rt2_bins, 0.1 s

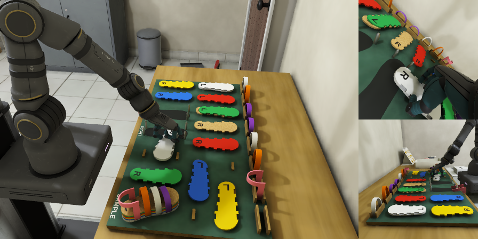R 387 110 35, 0 0 -100, 98 -21 0, 21, tips 14 15 91, 14 62 92, 5 37 57. Base. Camera 488 -570 650, -8 79 -61, 99 10 1

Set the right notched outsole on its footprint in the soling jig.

0 127 129 134 127 131 136 234 128 128 128 128 128 128 128 128 128 128 128 128
